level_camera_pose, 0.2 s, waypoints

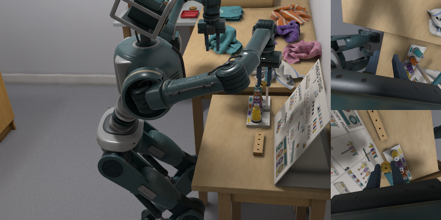R 292 808 1483, 0 100 -1, -91 0 41, 25. L 129 782 1773, 0 100 1, 98 0 -21, 32. Base. Camera 1021, -5 52 86, 100 9 0
R573702621500600499409500541025 L532696693500600501598500479032 B500500500

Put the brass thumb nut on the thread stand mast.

R581695643501600499400501503015 L532696693499600500598501480032
